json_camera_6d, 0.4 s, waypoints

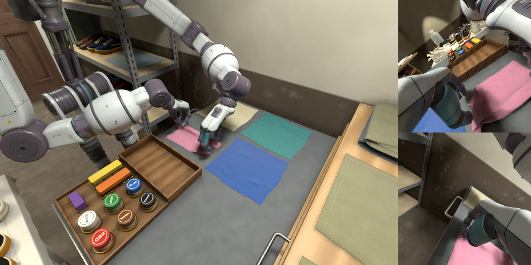R -94 -42 940, 1 77 64, 67 -48 57, 0, tips 23 66 148, 30 81 153, 6 65 152. L 52 40 810, 3 78 63, 67 -48 57, 44, tips 21 -26 153, 30 -91 154, 6 -91 155. Base. Camera 606, -2 -77 -64
{"right": {"position": [-0.094, -0.042, 0.940], "rotation": [-0.744, -0.419, 0.521, 0.668, -0.482, 0.567], "gripper": 0.000, "thumb": [0.023, 0.066, 0.148], "index": [0.030, 0.081, 0.153], "middle": [0.006, 0.065, 0.152]}, "left": {"position": [0.052, 0.040, 0.810], "rotation": [-0.746, -0.405, 0.528, 0.665, -0.485, 0.568], "gripper": 0.044, "thumb": [0.021, -0.026, 0.153], "index": [0.030, -0.091, 0.154], "middle": [0.006, -0.091, 0.155]}, "base": [0.000, 0.000, 0.000]}

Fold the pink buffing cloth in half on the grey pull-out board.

{"right": {"position": [-0.094, -0.042, 0.940], "rotation": [-0.744, -0.419, 0.521, 0.668, -0.481, 0.567], "gripper": 0.000, "thumb": [0.023, 0.071, 0.145], "index": [0.030, 0.075, 0.151], "middle": [0.006, 0.063, 0.151]}, "left": {"position": [0.060, 0.051, 0.831], "rotation": [-0.746, -0.405, 0.529, 0.666, -0.485, 0.567], "gripper": 0.045, "thumb": [0.021, -0.025, 0.153], "index": [0.030, -0.091, 0.154], "middle": [0.006, -0.091, 0.155]}, "base": [0.000, 0.000, 0.000]}
